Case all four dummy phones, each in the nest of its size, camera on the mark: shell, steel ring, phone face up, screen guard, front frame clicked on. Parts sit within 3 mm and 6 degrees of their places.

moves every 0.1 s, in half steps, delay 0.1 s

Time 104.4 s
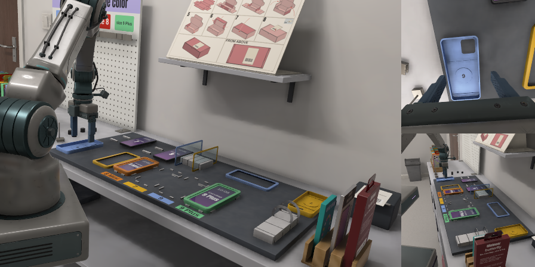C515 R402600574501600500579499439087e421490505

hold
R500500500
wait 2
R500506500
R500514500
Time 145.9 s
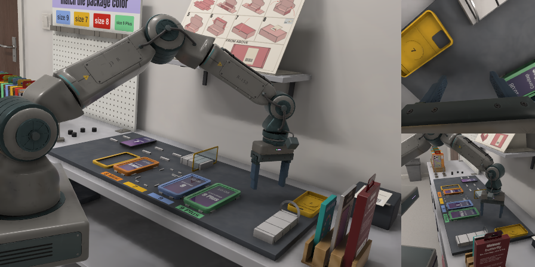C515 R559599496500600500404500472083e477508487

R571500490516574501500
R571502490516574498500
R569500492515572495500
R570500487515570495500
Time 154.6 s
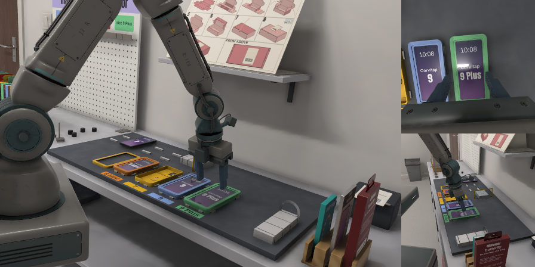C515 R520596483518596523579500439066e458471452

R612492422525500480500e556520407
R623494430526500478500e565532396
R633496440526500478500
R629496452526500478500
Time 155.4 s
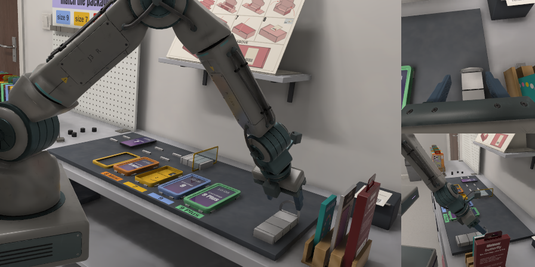C515 R562595464539578550579500439066e480486419

R506500500
hold
hold
hold
hold
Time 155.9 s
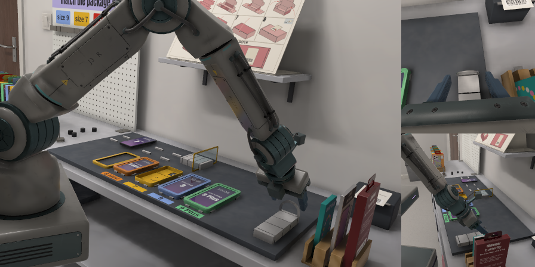C515 R563595464539577550579499439066e480487418

hold
R499500501
hold
R499500501
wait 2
R500502500
R501508501
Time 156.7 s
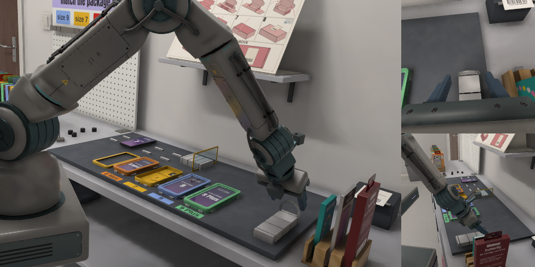C515 R562595464539577550579499439066e480487418

R503520506
R504530507
R506536508
R506534508
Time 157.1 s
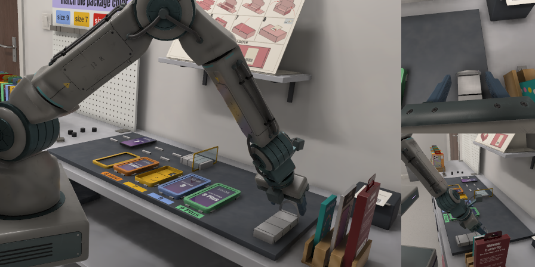C515 R563600465539577550579500439066e483490417

R504524504
R503514503
hold
hold
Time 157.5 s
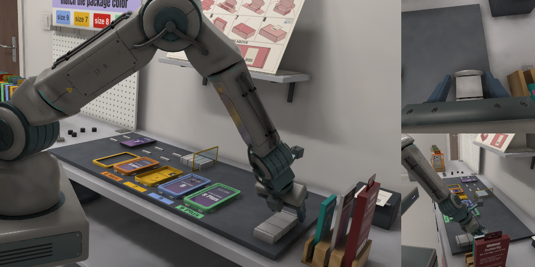C515 R564604466539577550579500439066e486493416

hold
R500500500501500499486
R500500500
R499500499500500500500
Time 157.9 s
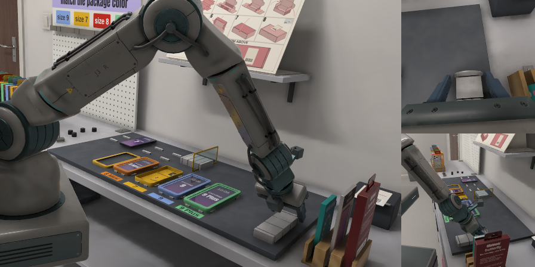C515 R564604466540576551579499439054e486494415

hold
hold
R500500500500500500497
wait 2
R500486500
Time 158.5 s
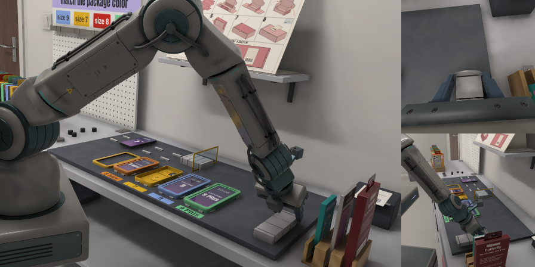C515 R564604466540577551579499439054e486494415

R496472501499504501500
R478462512492512506500
R458464523485520513500
R443474536481526520500
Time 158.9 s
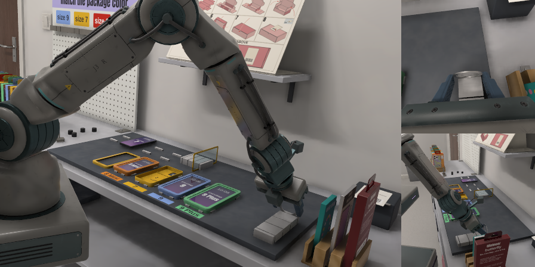C515 R561599467540579546576499435055e480485425

R437490539479530524500e447452644
R434502539476534527500e447468644
R430504541478536529500e444482638
R426504542478536532500e443492631
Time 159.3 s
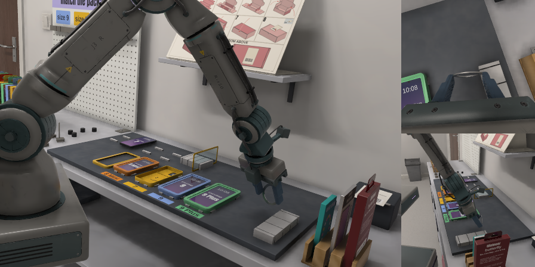C515 R549596475534590526560500420054e469478452

R420504545478538534500e447504618
R412504551478544540500e451512611
R401506557480550547500
R394508561483554553500
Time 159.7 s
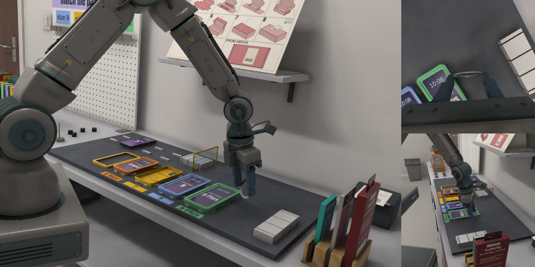C515 R532597485514599506535501406054e459479473

R391508561488554555500
R391506561494554555500
R392506563500554555500
R392506563505552555500
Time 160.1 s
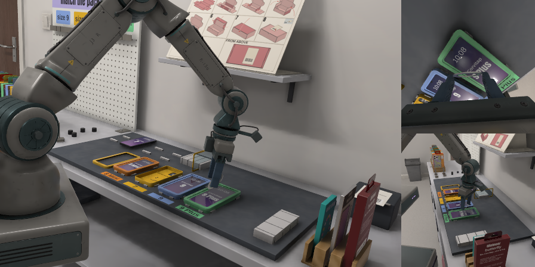C515 R511598497479598501498500400054e458484482

R392506563511552555500
R392506563517554555500
R395506563519554552500
R402506558522550546500e520508491
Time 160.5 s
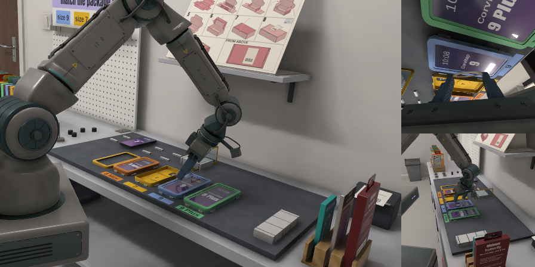C515 R490599509449583521462500407054e462486482

R416504550523542539500e517508491
R443502534519530527500
R469502518512518514500
R487500507
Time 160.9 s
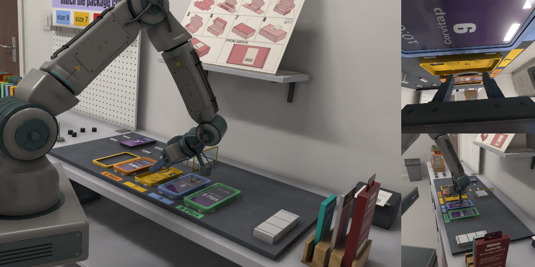C515 R475600518440565546439500421054e464487480

hold
hold
hold
hold
R500504500501500501500
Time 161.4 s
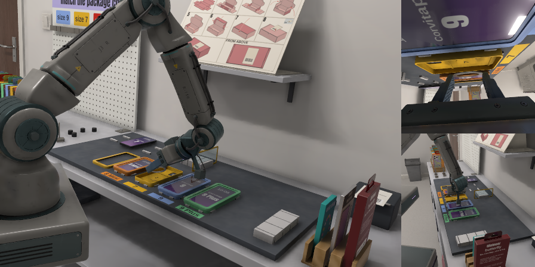C515 R474600518440565547439500421054e464487480

R500510500503500503500
R500520500506500506500
R500526500506500508500
R500522500506500508500
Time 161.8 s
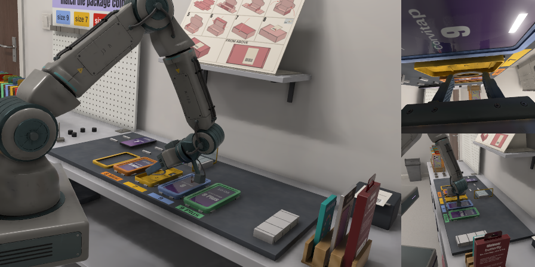C515 R474604518438561549439501421054e468491481

R501514499
R501506499
R500504500500500500507
hold
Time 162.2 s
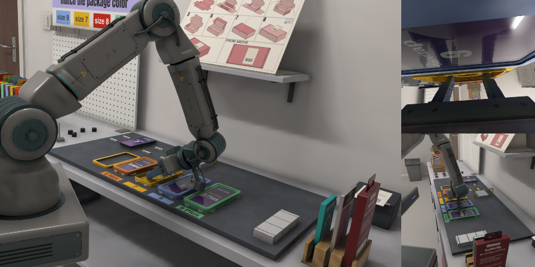C515 R474606518437559550439500421056e470494481

hold
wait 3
R500488500
R497474503500498500500
R485466516497488494500
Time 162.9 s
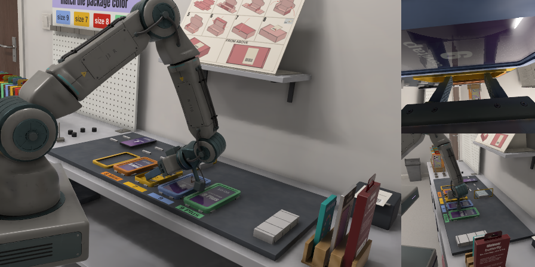C515 R474604518437559550439500421061e469492481

R471468533494478489503
R449478559488462480500
R432490576487450473504
R420498589487442468500
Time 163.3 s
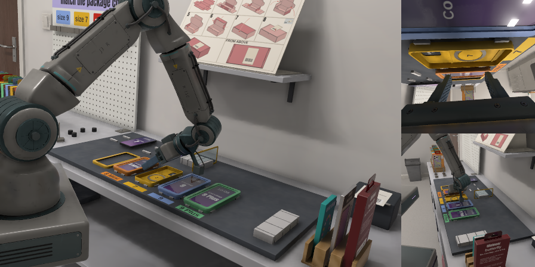C515 R467599526435568534455501411068e457487486

R418498591489440465504e402498564
R420498592492438462500
R421500596497438463505
R433500607502440463500
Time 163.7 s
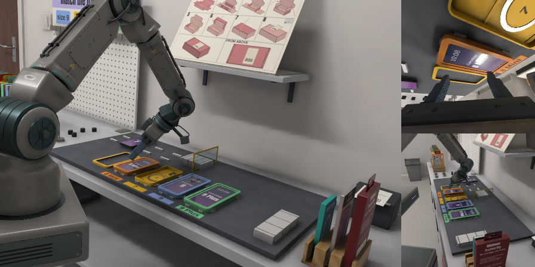C515 R451599545446584503496500400077e438488498

R451498617505440463500
R478498623509440464500
R505500624514440466500
R525502621518440467500
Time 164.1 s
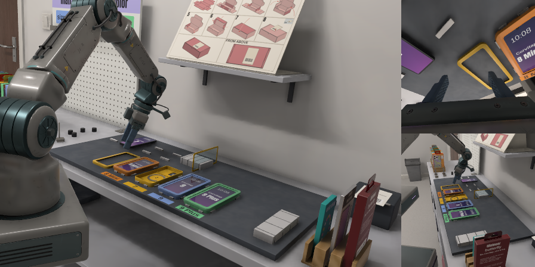C515 R443598569471595488537500407077e426497510

R529500617519440469500
R529500608521444473500
R527500593521452478500
R520502563517468486500
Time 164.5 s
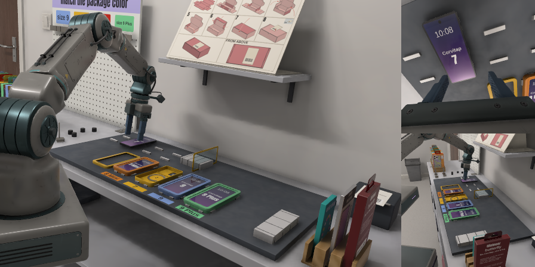C515 R447598592495600494571499430077e424510518

R512502534510482493500
R506500511506492497500
hold
hold
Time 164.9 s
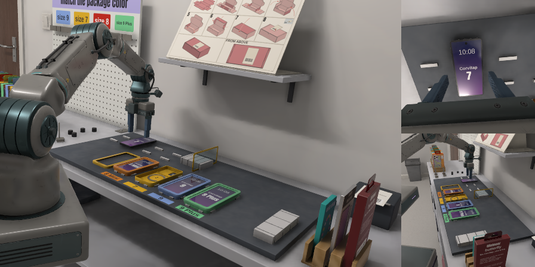C515 R449598598501600500579499439077e424511518

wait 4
R501500499
hold
R501500499
hold
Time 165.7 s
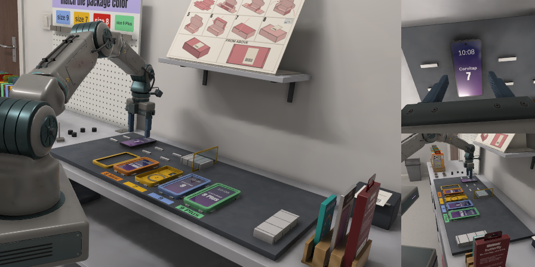C515 R450598598501600501579500439077e424511518

hold
R501506499
R500512500
R500526500
R500536500
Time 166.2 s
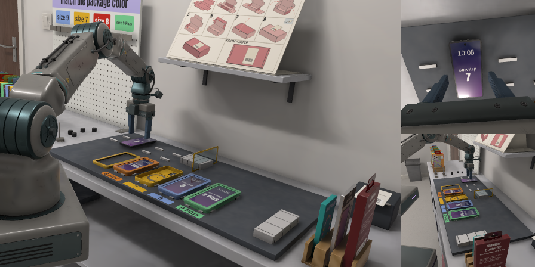C515 R450601598501600500579500439077e424512519

R501534499
R501522499
hold
R500502500
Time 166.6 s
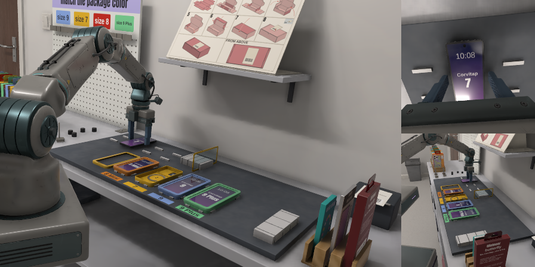C515 R450606598501600500579500439077e424515520

hold
R500500500500500500485
hold
hold
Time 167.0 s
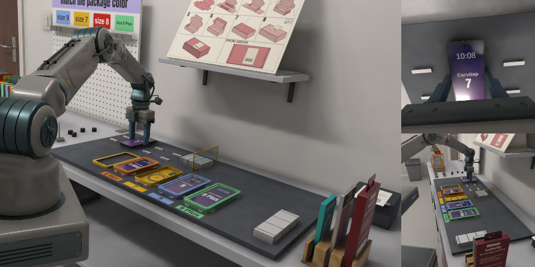C515 R450606598501600500579500439065e424515520

hold
R500498500500500500496
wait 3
R500488497
R503476494
R508468477e493466485
R516474454
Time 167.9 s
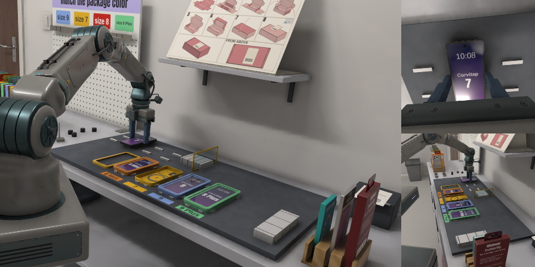C515 R450603597501600501579500439065e424511518

R527482423
R538492397
R543496380
R542498376
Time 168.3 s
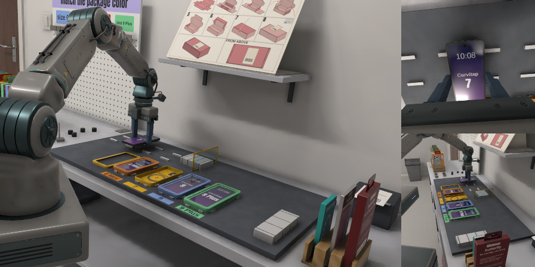C515 R456600581501600501579500439065e425496509

R542498376
R543500375
R544498376
R544498376e519454446
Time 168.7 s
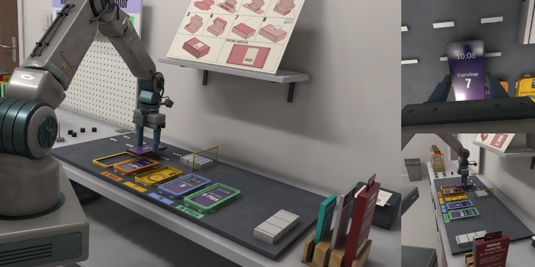C515 R465600556501600501579500439065e430484497

R543498378
R542498379
R539498388
R534498402
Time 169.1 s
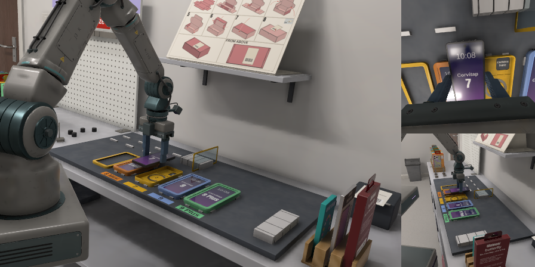C515 R473600532500600501579500439065e434476485

R523500433
R513500463
R505500486
hold
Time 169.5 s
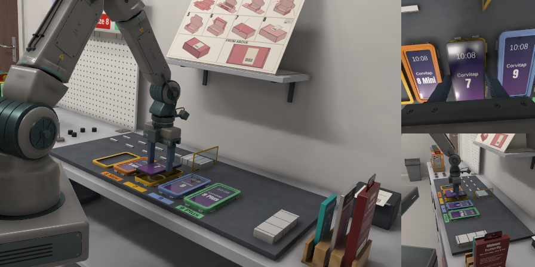C515 R477600520500600500579500439065e437474481

hold
hold
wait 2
R500502500
R500508500
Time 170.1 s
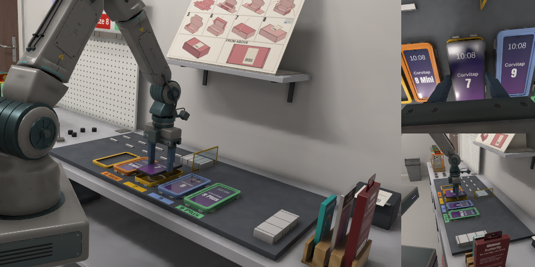C515 R478600519500600500579500439065e437474481

R500518500
R500524500
R500520500
R500512500
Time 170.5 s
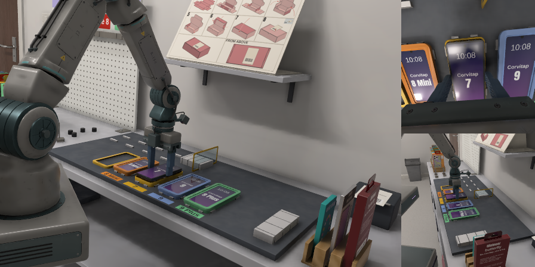C515 R478604520500600500579500439065e438476483

R500504500
R500502500500500500510
R500500500500500500508
hold
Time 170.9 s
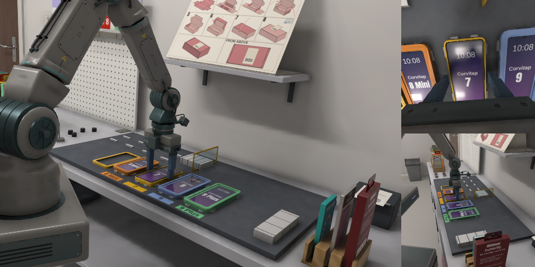C515 R478605520501600500579500439073e439476484

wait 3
R500488500
R503476503501500499500
R516462515504500496500
R534456528510500493486
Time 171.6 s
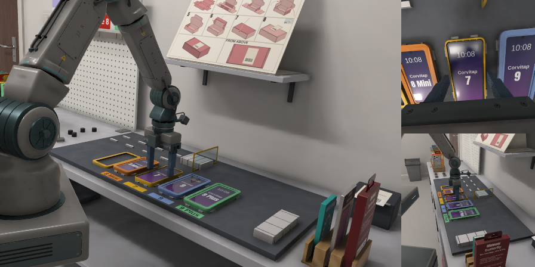C515 R479601521502600502579500439073e437474482

R559458548517500488500
R579462562521500484485
R590466573524500481500
R592466578525500480485
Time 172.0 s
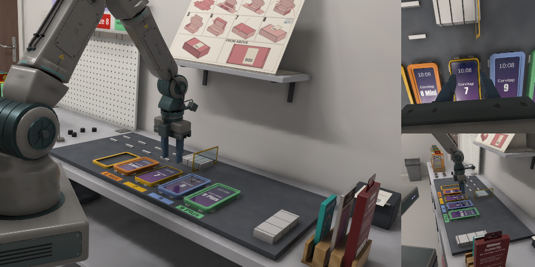C515 R491594530510599512579500439044e440474480

R585468571525500480500
R575474561521500484485
R552482542514500488500
R529490522508500494500
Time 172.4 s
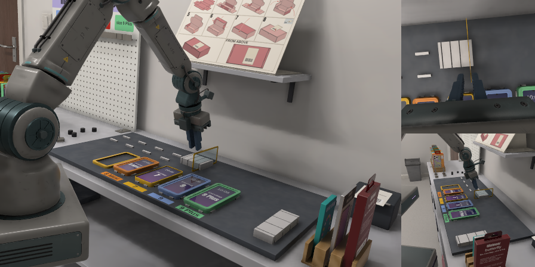C515 R507588544521594527579500439014e445477481

R509496508504500496500
R503498503
hold
hold
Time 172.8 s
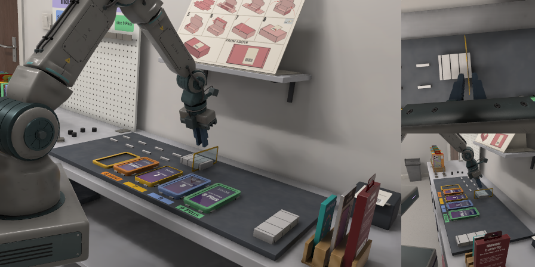C515 R509587546524593529579499439014e445477482

hold
R503506503
R506514508
R514526517
R519534524
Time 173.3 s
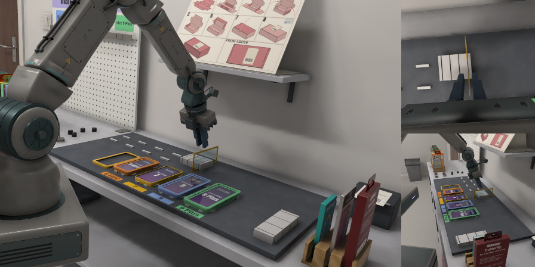C515 R510589547524593529579499439014e447479483

R519532521
R512522514
R506510506
hold
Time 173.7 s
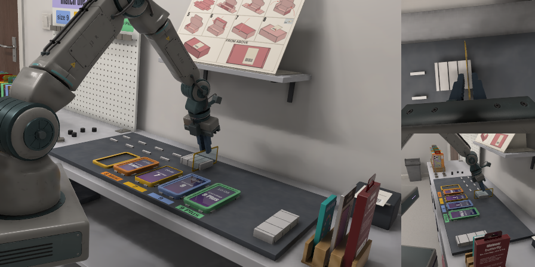C515 R513594550524593529579499439014e450483487

R500500500
R499498499500500500486
hold
hold
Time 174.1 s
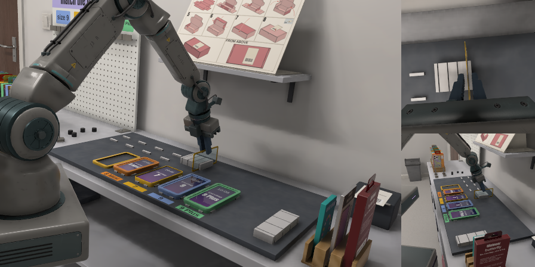C515 R513594550524593529579499439000e450483487

R500500500
hold
hold
R499490499e492494500
R496478493e484488493
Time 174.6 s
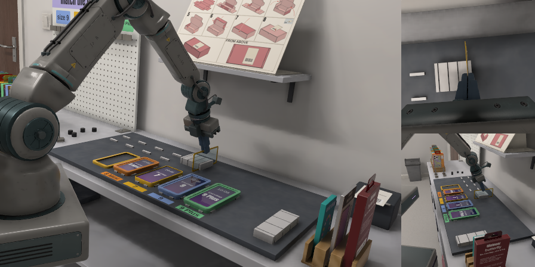C515 R513594550524593529579499439000e450483487

R488456486e473474482
R480446478497500497500
R464456468487500488500
R447484457478500476500
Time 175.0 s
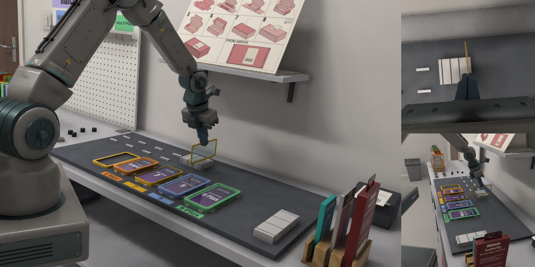C515 R509585546527593526579495439000e441477484

R434504450473500468500e386484526
R428514442470500465500e375496532
R427516440468500464500e363510538
R423518442468500461500e349526541
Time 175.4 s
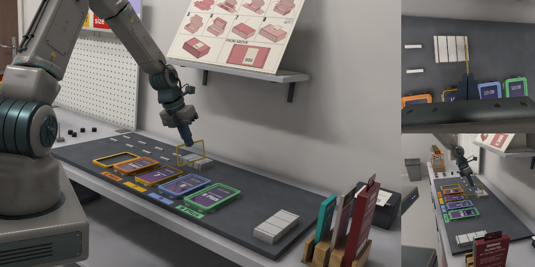C515 R495587535547588509575466443000e417476489

R423516442468500458500e342542540
R424516441468500458500e334560537
R428516442471500458500e332578530
R445512456478500468500e369570518
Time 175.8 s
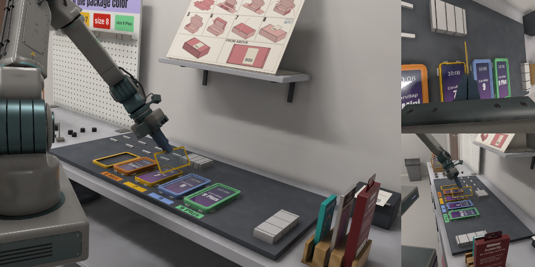C515 R480590524569572493561436453000e386486496

R468506472488500480500e421546507
R490502487494500492500e468520502
Re490508502
hold
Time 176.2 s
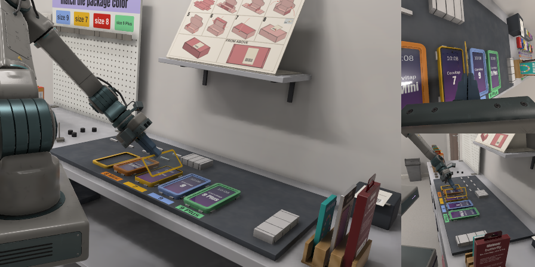C515 R476591521576564489555428457000e375492497

hold
R500504500
R500508500
R500516500
R500520500
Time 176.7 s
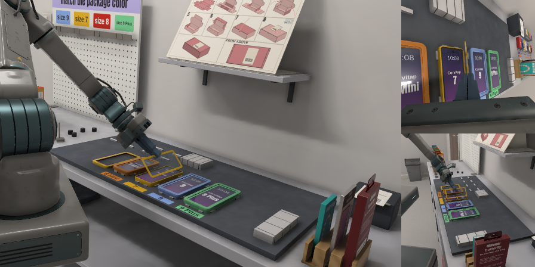C515 R476593521576564489555428457000e375494498

R500518500
R500512500
R500506500
R500502500500500500538
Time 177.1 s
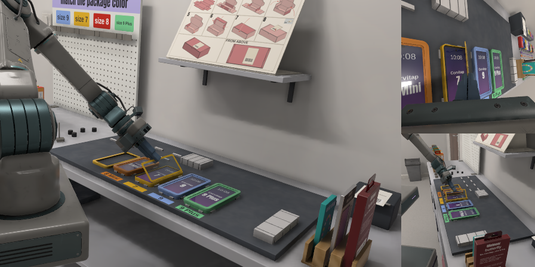C515 R476595521576564489555428457000e374496500

hold
R501500499
hold
R501500499500500500530
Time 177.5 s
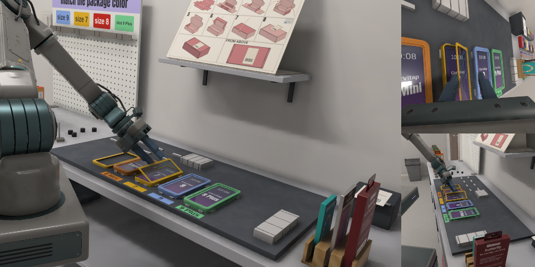C515 R476596521576564489555428457038e374496500

hold
hold
hold
R500500500500500500516
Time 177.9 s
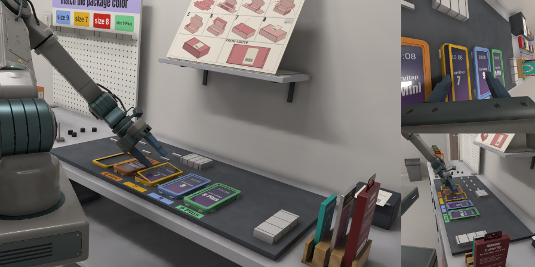C515 R476596521576564489555428457068e374496500

hold
hold
hold
R496488501
R487476504501500504500
